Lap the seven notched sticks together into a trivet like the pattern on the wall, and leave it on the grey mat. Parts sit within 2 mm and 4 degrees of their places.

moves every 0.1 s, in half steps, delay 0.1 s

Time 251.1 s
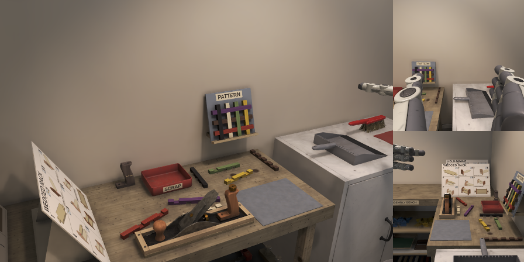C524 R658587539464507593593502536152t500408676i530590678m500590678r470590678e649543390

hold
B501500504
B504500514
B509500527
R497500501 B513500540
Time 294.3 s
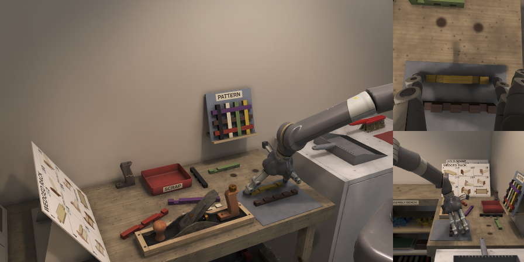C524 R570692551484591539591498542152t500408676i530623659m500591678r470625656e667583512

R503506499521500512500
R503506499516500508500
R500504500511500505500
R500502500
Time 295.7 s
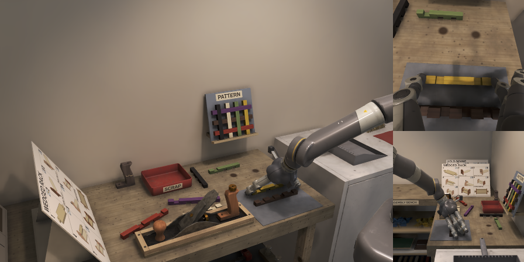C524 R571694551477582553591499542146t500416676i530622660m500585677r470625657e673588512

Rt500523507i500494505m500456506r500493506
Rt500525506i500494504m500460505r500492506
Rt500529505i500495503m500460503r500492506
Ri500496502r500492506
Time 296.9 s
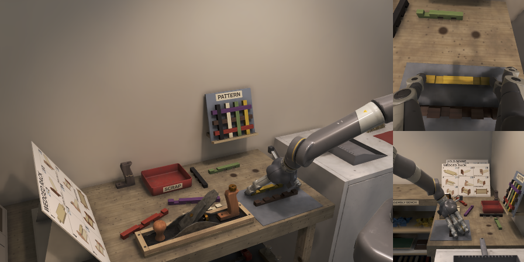C524 R571694551477582553591499542143t500415676i530608671m500581679r470627655e673588512

hold
hold
hold
R499480497500496500500
R500460496500490500500e516472483
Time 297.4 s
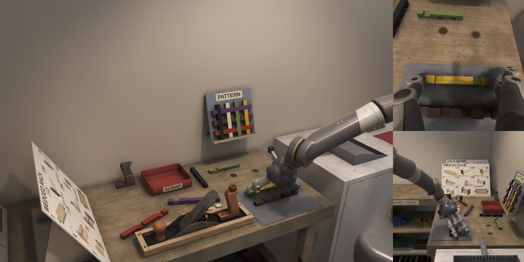C524 R571694551477582553591499542143t500415676i530608670m500581679r470625657e673588512

R498458490504474502500e536478475
R495466482505460503500e551488471
R496476480508452506500e564502466
R495484478511448509500e570514464
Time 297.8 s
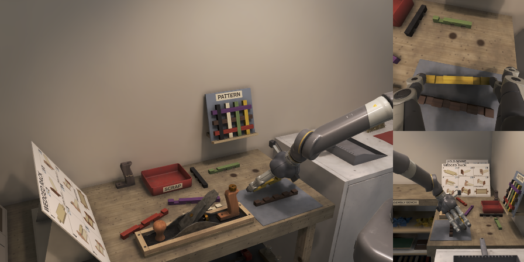C524 R570685548467580549581498558143t500415676i530608670m500581679r470625657e680583507

R497490477512448512500
R496494476509448513500
R495498478504450511500
R496502480501454507500
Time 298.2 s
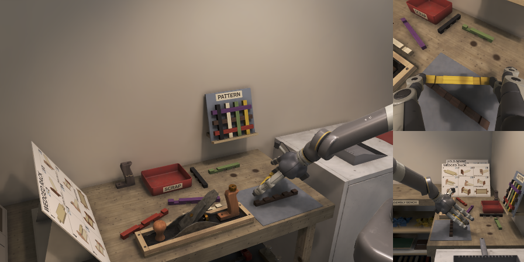C524 R568683543443573537552497585143t500415676i530608671m500581679r470625657e692584499

R495504482500460504500
R495502487498468499500
R497500492498472495500
R495498491500474496500
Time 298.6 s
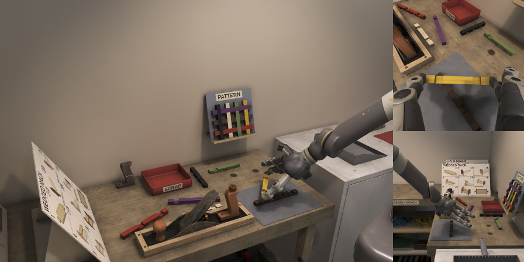C524 R567683539433571518524498597143t500415676i530608671m500581679r470625657e678565498

R494500489499470493500e410450498
R493502486500462487500e397456499
R490504482499456484500e395464498
R489502482500456485500e412480499
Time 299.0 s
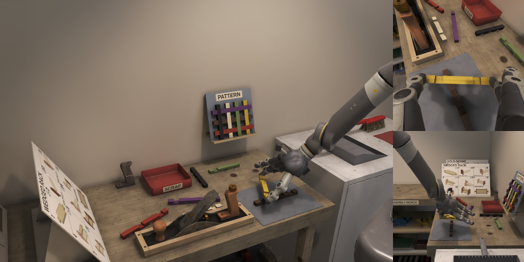C524 R566683536434575502499497600143t500415676i530608671m500581679r470625657e656552497

R492502483501458487500e433492502
R493506486500464491500e453504507
R494512489499472493500e470512513
R495520491500480496500e482516516
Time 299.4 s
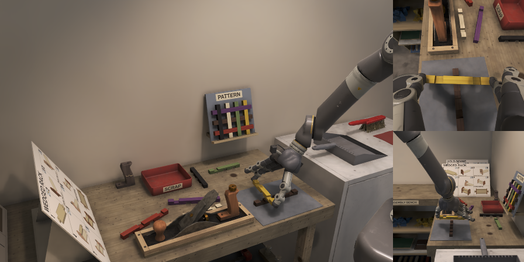C524 R564684532444581483468498595143t500415676i530608671m500581679r470625657e642550498

R497522497501490498500e491518516
R499514497500496500500e496510509
hold
hold
